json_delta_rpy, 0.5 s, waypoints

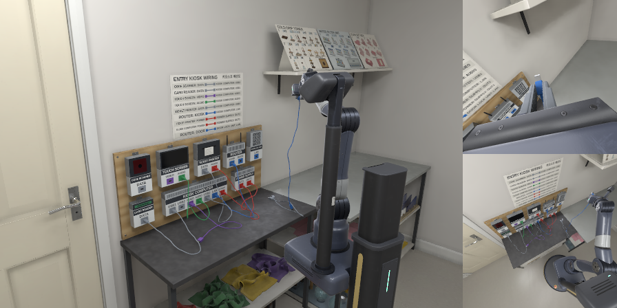R 511 -167 642, 81 -39 -43, -44 -90 -1, 14. Base. Camera -865 976 820, 85 -46 -27, -48 -88 0

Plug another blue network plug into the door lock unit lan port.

{"arm": {"position": {"x": -4.5, "y": 1.6, "z": 112.1}, "rotation": {"roll": -5.0, "pitch": -9.7, "yaw": 19.0}, "grip": 0.00}, "base": {"forward": 0.0, "left": 0.1, "turn_left": 0.0}}
